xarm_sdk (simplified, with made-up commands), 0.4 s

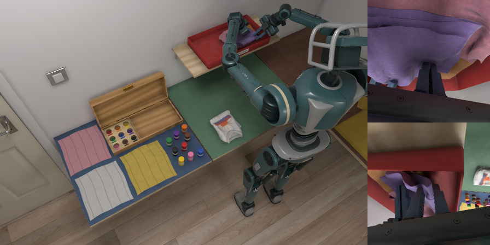R 595 -39 382, 25 45 -86, -93 -15 -34, 18. L 667 -1 366, 24 -55 -80, 97 14 20, 3. Base. Camera -501 871 1570, 50 -21 -84, -37 -93 2
right.set_servo_cartesian([594.6, -39.0, 382.3, -158.2, 22.3, -72.4])
right.set_gripper_position(140)
left.set_servo_cartesian([667.0, -0.6, 365.8, 166.0, 34.9, 90.2])
left.set_gripper_position(24)
base.move(0.0, 0.0, 0.0)

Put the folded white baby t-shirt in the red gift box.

right.set_servo_cartesian([589.1, -43.6, 403.7, -160.9, 21.3, -73.7])
left.set_servo_cartesian([663.9, 9.0, 382.9, 165.9, 32.5, 90.9])
left.set_gripper_position(51)
base.move(0.1, -0.1, 0.0)
